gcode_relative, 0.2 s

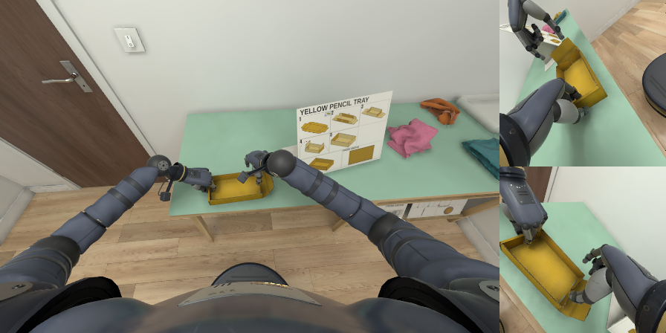R 483 -12 113, 3 5 -100, 89 44 5, 46, tips 15 5 124, 16 89 125, 7 44 74, -10 40 66, -21 39 60. L 458 171 18, 3 -8 -100, -15 99 -8, 0, tips 16 -47 123, 16 -63 124, 7 -45 62, -10 -43 56, -22 -42 51. Base. Head 0 55. Camera 119 0 675, 58 0 -82, 0 -100 0

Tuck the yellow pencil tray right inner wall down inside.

T1 G91 G1 X2.7 Y-15.8 Z3.8 A1.5 B-1.2 C7.5 S29.3
T1 M100 (thumb) 0.0 7.4 0.1
T1 M100 (index) 0.0 -9.5 0.2
T2 G91 G1 X0.0 Y0.0 Z0.0 A0.0 B0.0 C0.0 S0.4
